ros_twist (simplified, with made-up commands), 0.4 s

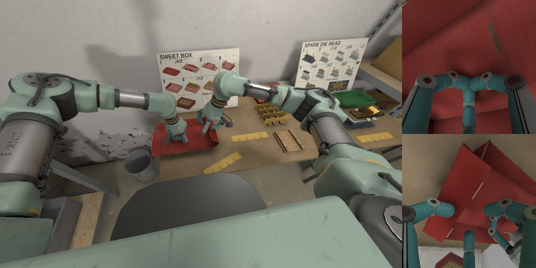R 485 -103 903, 0 28 -96, 0 96 28, 47, tips 0 -31 132, 28 16 133, -28 16 133. L 487 14 840, 1 -16 -99, -3 99 -16, 0, tips 0 7 131, 6 -2 131, -4 -2 131. Base. Head -10 53. Camera 95 -13 1394, 59 -10 -80, -17 -99 0

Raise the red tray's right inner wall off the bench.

right_twist: {linear: {x: 0.000, y: 0.031, z: -0.002}, angular: {x: 0.00, y: 0.00, z: 0.00}}
right_gripper: {position: 0.047}
right_thumb: {thumb_x: 0.000, thumb_y: 0.000, thumb_z: 0.000}
right_index: {index_x: 0.000, index_y: 0.000, index_z: 0.000}
right_middle: {middle_x: 0.000, middle_y: 0.000, middle_z: 0.000}
left_twist: {linear: {x: 0.000, y: 0.000, z: 0.000}, angular: {x: 0.00, y: 0.00, z: 0.00}}
left_gripper: {position: 0.019}
left_thumb: {thumb_x: 0.000, thumb_y: 0.000, thumb_z: 0.000}
left_index: {index_x: 0.000, index_y: 0.000, index_z: 0.000}
left_middle: {middle_x: 0.000, middle_y: 0.000, middle_z: 0.000}
cmd_vel: {linear: {x: 0.000, y: 0.000}, angular: {z: 0.000}}
head: {pan: 0.00, tilt: 0.00}
